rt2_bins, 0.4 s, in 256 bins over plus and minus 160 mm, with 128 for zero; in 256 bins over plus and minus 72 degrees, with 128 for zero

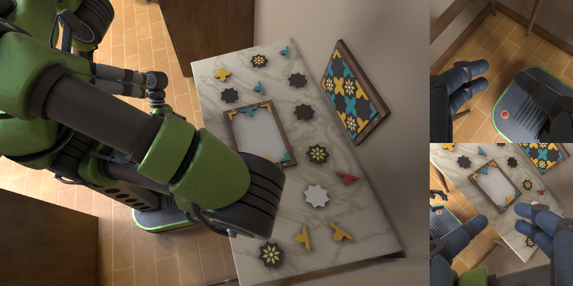R 247 -178 1346, 59 24 -77, 73 -58 37, 30, tips 0 -24 145, 12 23 147, -12 23 147. L 226 31 805, 42 -48 -77, -82 -56 -11, 29, tips 0 24 145, 12 -23 146, -12 -23 146. Camera 382 -495 1670, -2 46 -89, 98 -18 -12

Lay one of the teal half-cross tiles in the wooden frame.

0 128 128 157 128 128 128 193 128 128 128 128 128 128 128 128 128 128 128 157 128 128 128 195 128 128 128 128 128 128 128 128 128
